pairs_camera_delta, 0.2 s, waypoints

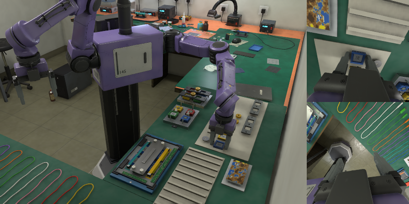R -390 -21 934, 1 85 53, -88 26 -40, 94. L 273 171 1127, 1 85 53, -88 -25 41, 51. Base. Camera 1563, -1 -85 -53

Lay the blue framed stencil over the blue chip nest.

R: position x=+0 y=+0 z=+0 | L: position x=+0 y=+0 z=+0 grip=-14 | base forward=+0 left=+0 turn_left=+0.0
